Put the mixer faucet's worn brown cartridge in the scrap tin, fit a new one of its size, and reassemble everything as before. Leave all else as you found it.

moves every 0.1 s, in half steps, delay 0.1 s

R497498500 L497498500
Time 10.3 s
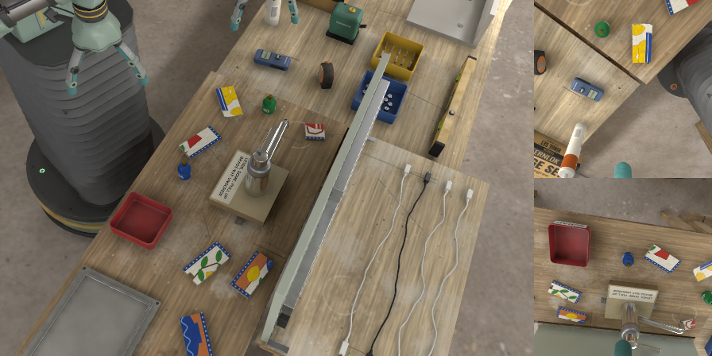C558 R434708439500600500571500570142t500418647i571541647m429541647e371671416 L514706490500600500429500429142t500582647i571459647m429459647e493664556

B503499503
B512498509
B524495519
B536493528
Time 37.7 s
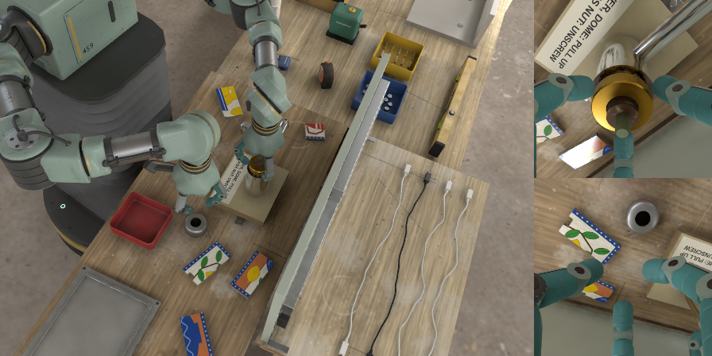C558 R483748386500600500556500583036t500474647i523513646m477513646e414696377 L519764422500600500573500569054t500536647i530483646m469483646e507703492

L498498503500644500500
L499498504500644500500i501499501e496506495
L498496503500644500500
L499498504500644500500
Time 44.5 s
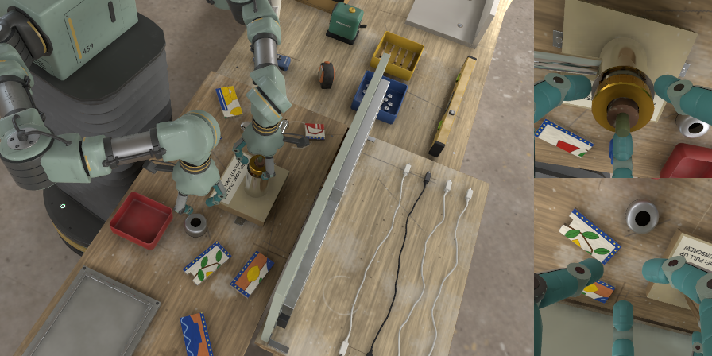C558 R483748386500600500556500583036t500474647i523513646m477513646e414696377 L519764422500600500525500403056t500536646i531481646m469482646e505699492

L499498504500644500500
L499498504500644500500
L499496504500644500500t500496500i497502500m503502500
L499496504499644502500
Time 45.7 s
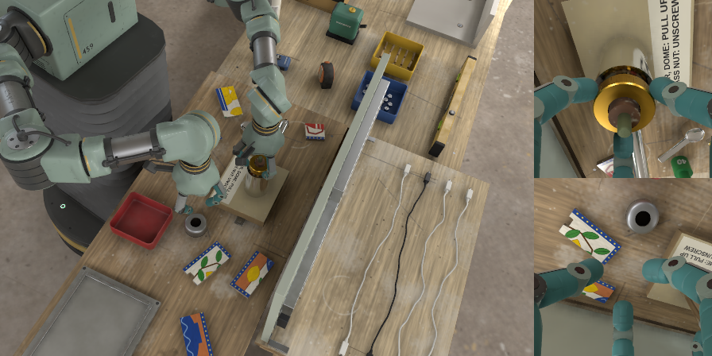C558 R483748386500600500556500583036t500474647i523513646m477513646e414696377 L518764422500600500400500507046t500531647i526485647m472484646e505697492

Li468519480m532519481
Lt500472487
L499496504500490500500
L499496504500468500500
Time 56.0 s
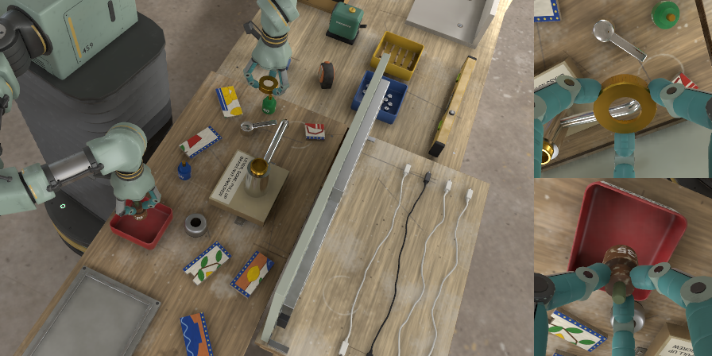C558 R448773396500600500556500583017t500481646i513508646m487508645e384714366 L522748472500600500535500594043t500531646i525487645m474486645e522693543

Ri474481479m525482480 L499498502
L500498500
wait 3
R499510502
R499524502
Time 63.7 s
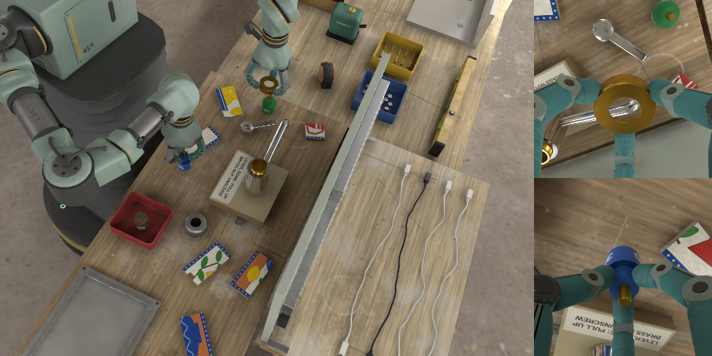C558 R471773433500600500556500583017t500485646i515508646m485509646e425717381 L522748472500600500535500594043t500531646i525487646m473487645e522694542

R555382489
R579402484
R597424477
R612452473
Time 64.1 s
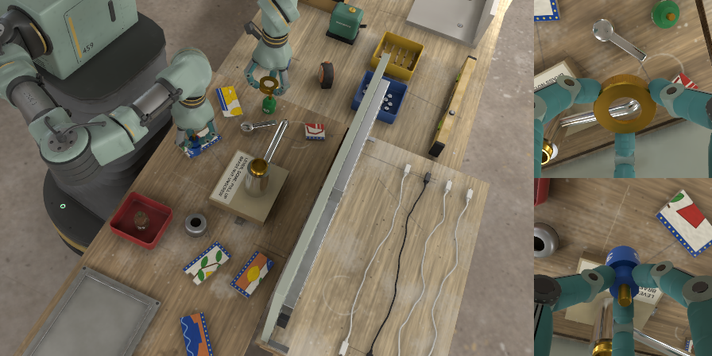C558 R480753431500600500556500583017t500485646i515508646m485509646e428702385 L522748472500600500535500594043t500531646i525487646m473487645e522694542

R620474472
R623490471
R623500471
R609506473
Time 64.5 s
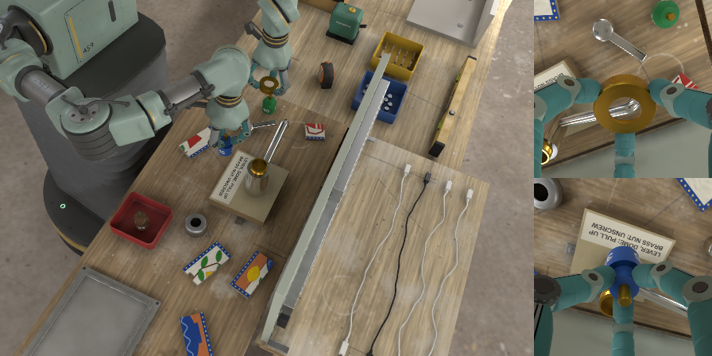C558 R500747427499600501556500583017t500485646i515508646m485509646e438696395 L522748472500600500535500594043t500531646i525487646m473487645e522694542

R590512479
R558518485
R532520491
R509516494
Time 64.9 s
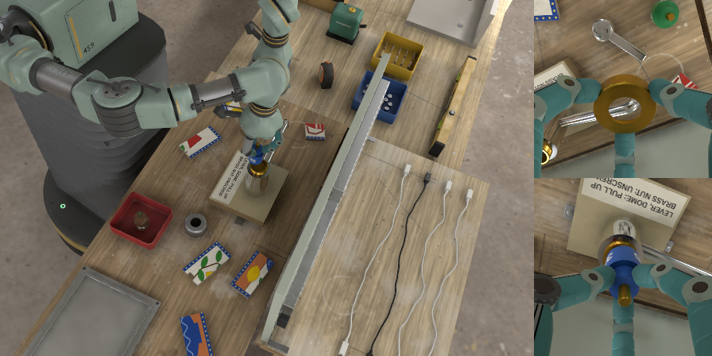C558 R517749423499600501556500583017t500485646i515508646m485509646e448697408 L523748472500600500535500594043t500531646i525487646m473487645e522694542

hold
hold
hold
hold
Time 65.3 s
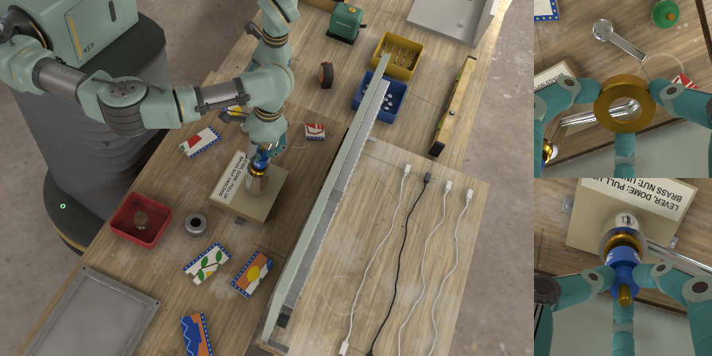C558 R518751422500600500556500583017t500485646i515508646m485509646e449698409 L522748472500600500535500594043t500531646i525487646m473487645e522694542

R494508501
R494520501
R494532498
R496536499
R496538499t500522487i470484477
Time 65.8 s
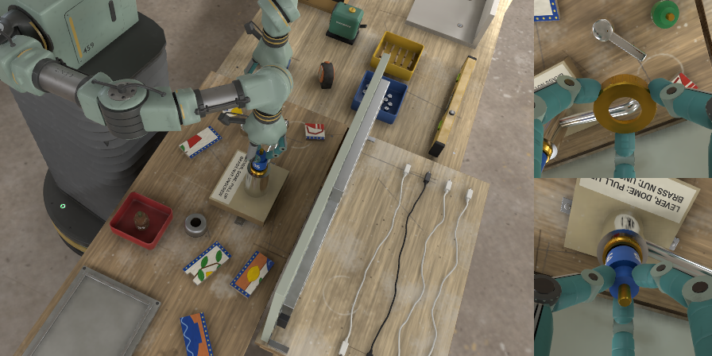C558 R518754422500600500556500583017t500485646i515508646m485509646e449700408 L522748472500600500535500594043t500531646i525487646m473487645e522694543

R496536499
R496534499
R496528499
R496516499
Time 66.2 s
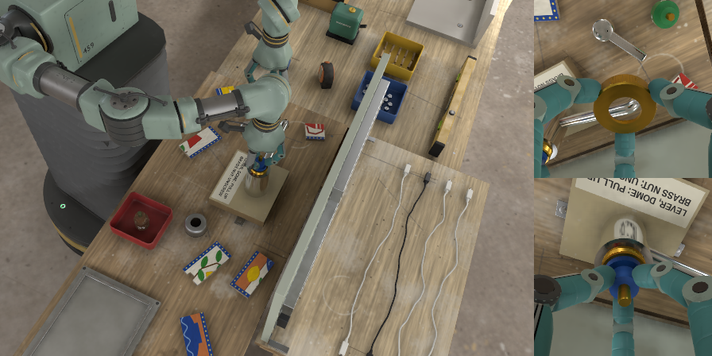C558 R518761422500600500556500583017t500485646i514509646m485509646e449704407 L522748472500600500535500594043t500531646i525487646m473487645e522694543

R496514499
hold
hold
R496510499
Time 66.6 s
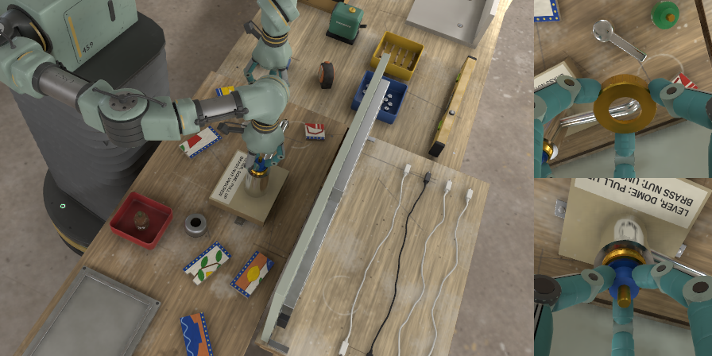C558 R518761422501600500556500583017t500485645i514509646m485509646e449705407 L522748473500600500535500594043t500531646i525487646m473487645e522694542

R496506499t500517491i476487485m524487485
R497502500t500506497i491495496m509495496
R497498500t500499500i501500500m499500500
R494498501t500498500i501501500m498501500
R494496501t500500499i499500500m500500499
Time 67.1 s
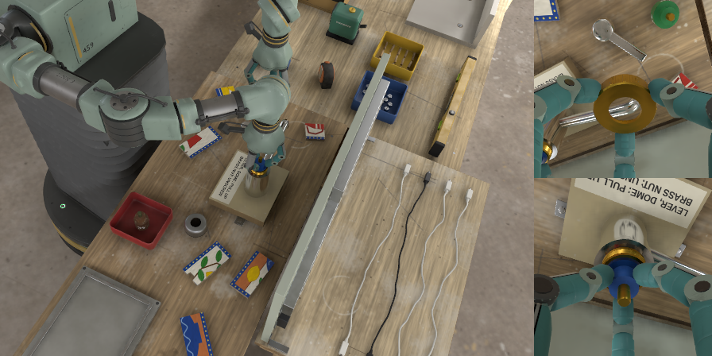C558 R518761422500600500556500583020t500483646i516509646m484509646e449705407 L522748472500600500535500594043t500531646i525487646m473487645e522694542

R494482501t500499500i500501500m499500500
R496462499t500494500i505503500m495503500
R496440499t500482500i515508499m486508500
R490430497t500476501i521512500m480512500 L496496499500498500500
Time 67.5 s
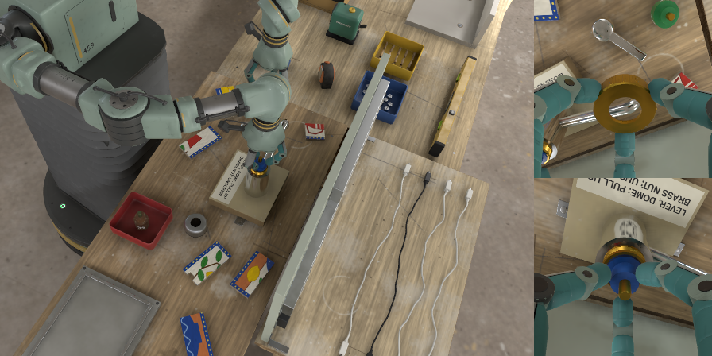C558 R518758422500600500556500583028t500478646i519511646m480511646e449703407 L523748472500600500535500594043t500531646i525487646m473487645e522694543

R470442483 L495494484500496500500
R446458465 L493492465500490500500
R420478444i504502500m497502500 L491494434500484500500
R403488429 L489494407500478500500
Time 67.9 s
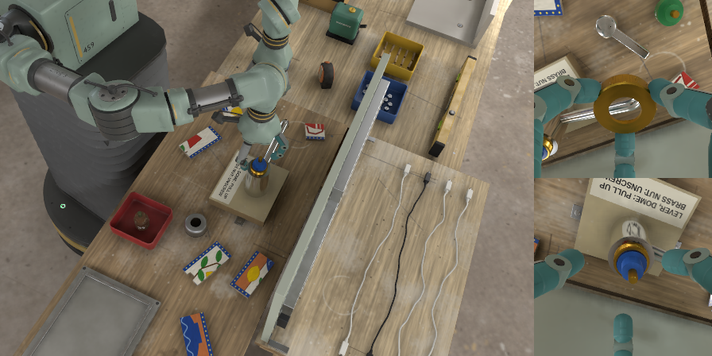C558 R513749419500600500556500583070t500457647i537522646m463522646e446697405 L522748470500600500532500595043t500531646i525487646m473487645e522693540

R392498423 L488496385500474500500
R392506423 L485496375500470500500
R398528430 L486498371498468499500
R407552437 L486498373498468499500
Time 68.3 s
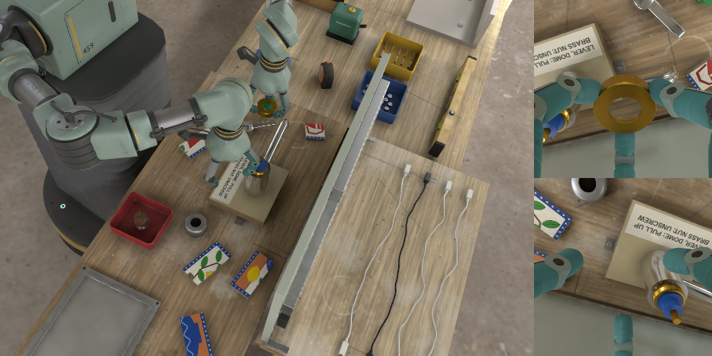C558 R496749406500600500556500583071t500457647i538522646m462522646e431696388 L521747450499600501517500598043t500531646i525487646m473487645e519693523

R422582450 L488498377498470499500
R440602461 L490500386498472499500
R457614474 L490510406498476499500
R471616481 L492524430498480499500t500472487i475520485m525519486
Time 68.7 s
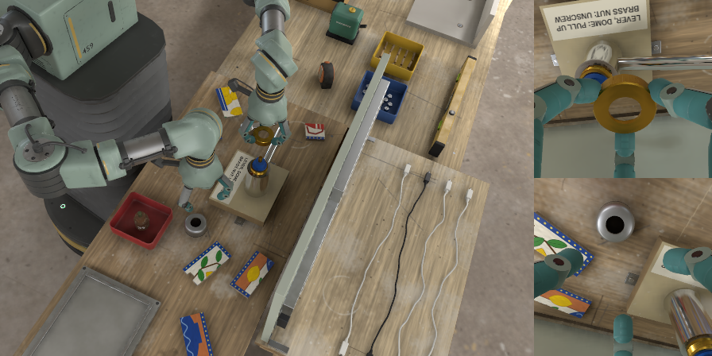C558 R484763397500600500556500583071t500457647i538522646m462522646e417704377 L519748429499600500500500600043t500531646i525487646m473487645e511694502

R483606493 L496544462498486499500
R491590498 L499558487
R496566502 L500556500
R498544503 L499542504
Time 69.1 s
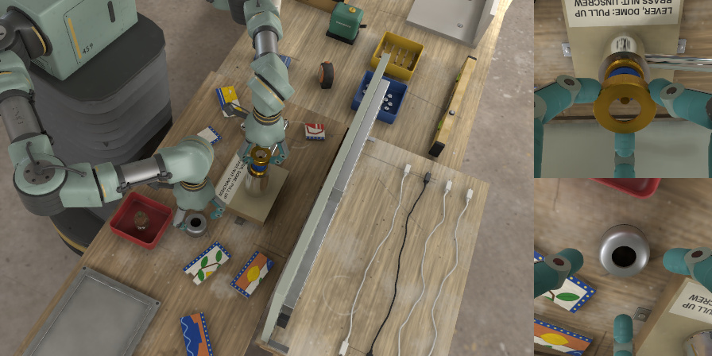C558 R481781395500600500556500583071t500457647i538522646m462522646e414716375 L518755422500600500492500600043t500530646i525487646m474487645e506699492

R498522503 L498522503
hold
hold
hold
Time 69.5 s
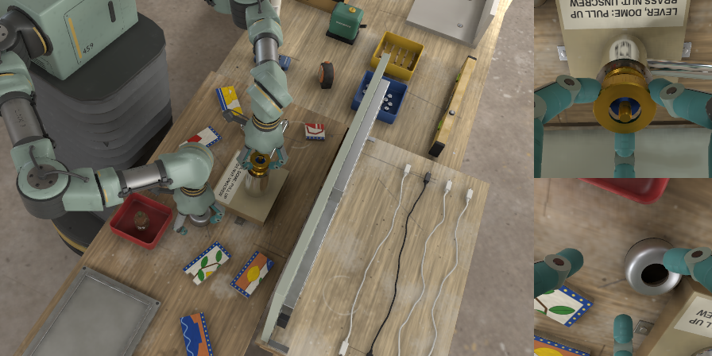C558 R481786395500600500556500583071t500457647i538522646m462522646e414720375 L518760422500600500492500600043t500530646i525487646m474487645e507703492

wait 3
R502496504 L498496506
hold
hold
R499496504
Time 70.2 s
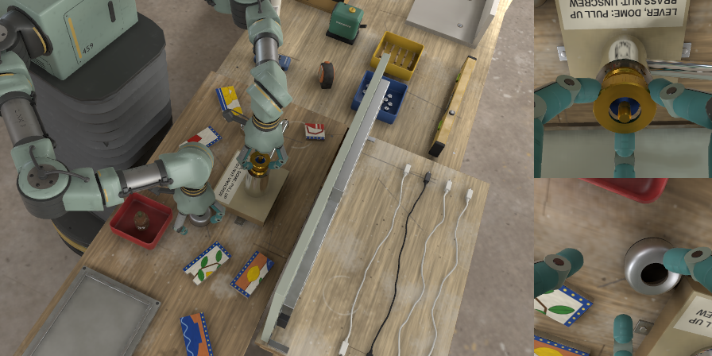C558 R481786395500600500556500583071t500457647i538522646m462522646e414720375 L518760422500600500492500600043t500530646i525487646m474487645e507703492

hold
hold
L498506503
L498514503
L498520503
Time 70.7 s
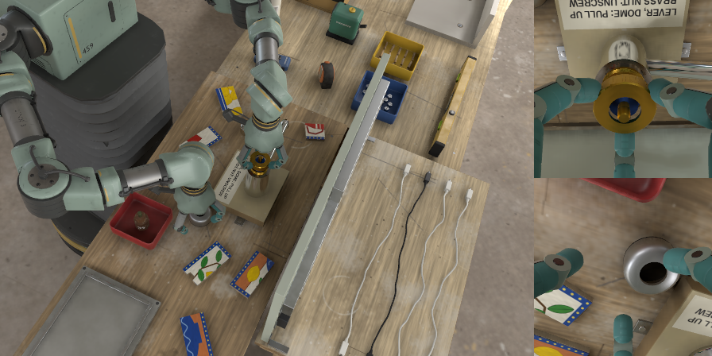C558 R481785395500600500556500583071t500457647i538522646m462522646e414719375 L518760422500600500492500600043t500530646i525487646m474487645e507703493

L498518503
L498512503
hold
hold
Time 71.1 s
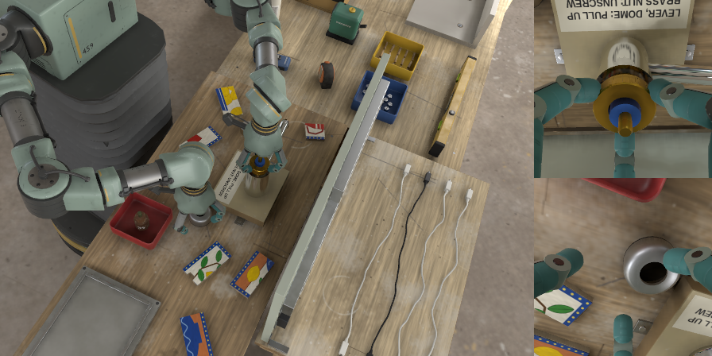C558 R481785395500600500556500583071t500457647i538522646m462522646e414719375 L518763422500600500492500600043t500530646i525487646m474487645e507705492

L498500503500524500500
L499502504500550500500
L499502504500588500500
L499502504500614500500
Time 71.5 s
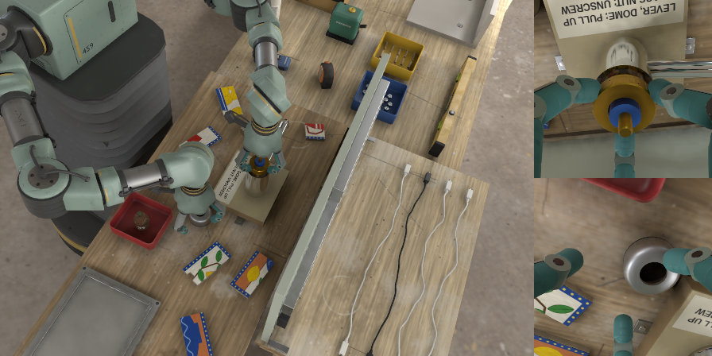C558 R481785395500600500556500583071t500457647i538522646m462522646e414719375 L518764422500600500508500600043t500530646i525487646m473487645e507705492

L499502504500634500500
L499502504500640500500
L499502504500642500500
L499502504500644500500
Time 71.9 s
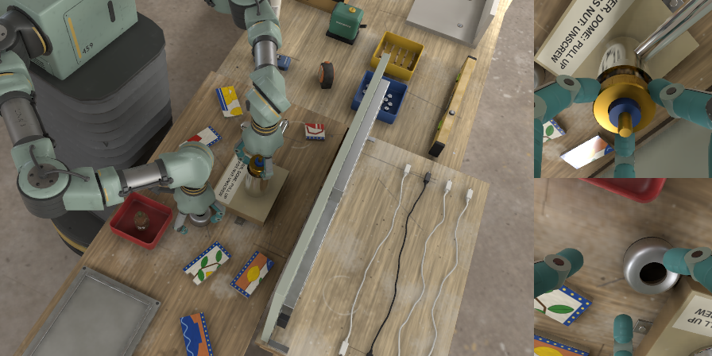C558 R481785395500600500556500583071t500457647i538522646m462522646e414719375 L518764422500600500573500568043t500530646i525487646m474487645e507703492

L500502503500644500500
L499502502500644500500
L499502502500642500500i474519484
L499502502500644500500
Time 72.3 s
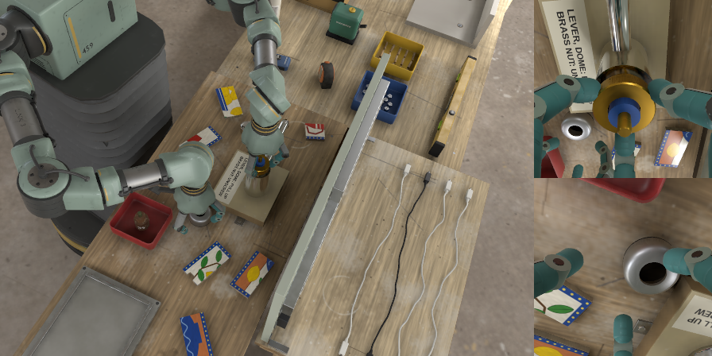C558 R481785395500600500556500583071t500457647i538522646m462522646e414720375 L518764422500600500600500493043t500530646i526487646m474487645e506701492

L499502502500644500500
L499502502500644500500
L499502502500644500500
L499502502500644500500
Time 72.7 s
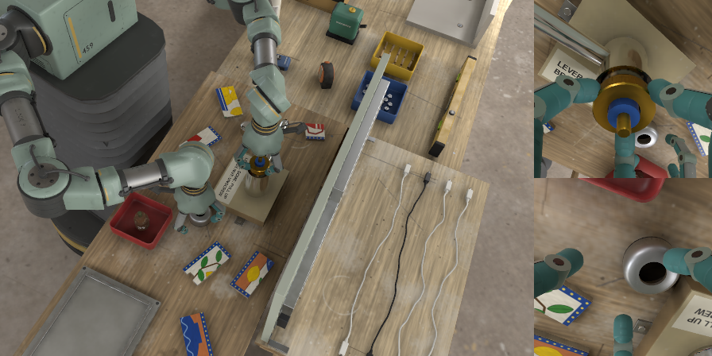C558 R481785395500600500556500583071t500457647i538522646m462522646e414720375 L518764423500600500563500423043t500530646i525486646m474487645e506699492

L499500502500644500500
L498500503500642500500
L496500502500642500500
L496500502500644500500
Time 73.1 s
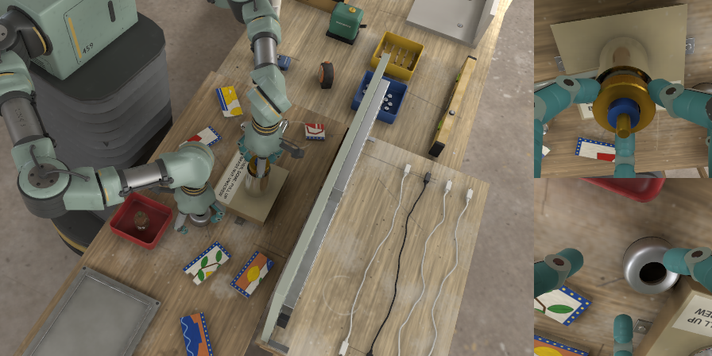C558 R481785395500600500556500583071t500457647i538522646m462522646e414720375 L519764422500600500487500401043t500530646i525486646m473487645e505698492

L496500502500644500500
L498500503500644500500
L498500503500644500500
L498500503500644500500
